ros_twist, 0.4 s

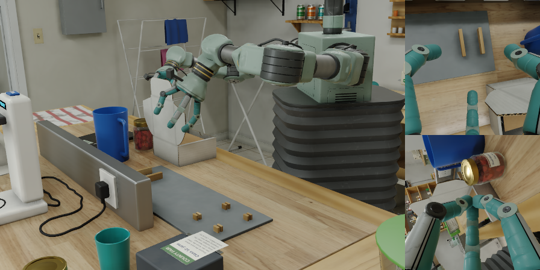R 625 -185 172, 32 80 -51, -67 -18 -72, 0, tips 0 -7 147, 6 4 147, -6 4 147. L 572 244 180, 57 8 -81, 71 -55 44, 92, tips 0 54 147, 46 -27 147, -46 -27 147. Base. Camera 555 1543 508, -5 -96 -28, -100 6 -3

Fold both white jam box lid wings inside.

right_twist: {linear: {x: 0.115, y: 0.144, z: -0.005}, angular: {x: -0.20, y: -0.34, z: 0.50}}
right_gripper: {position: 0.000}
right_thumb: {thumb_x: 0.000, thumb_y: 0.000, thumb_z: 0.000}
right_index: {index_x: 0.000, index_y: 0.000, index_z: 0.000}
right_middle: {middle_x: 0.000, middle_y: 0.000, middle_z: 0.000}
left_twist: {linear: {x: 0.001, y: -0.001, z: 0.001}, angular: {x: -0.01, y: 0.00, z: 0.01}}
left_gripper: {position: 0.092}
left_thumb: {thumb_x: 0.000, thumb_y: 0.000, thumb_z: 0.000}
left_index: {index_x: 0.000, index_y: 0.000, index_z: 0.000}
left_middle: {middle_x: 0.000, middle_y: 0.000, middle_z: 0.000}
cmd_vel: {linear: {x: 0.000, y: 0.000}, angular: {z: 0.000}}
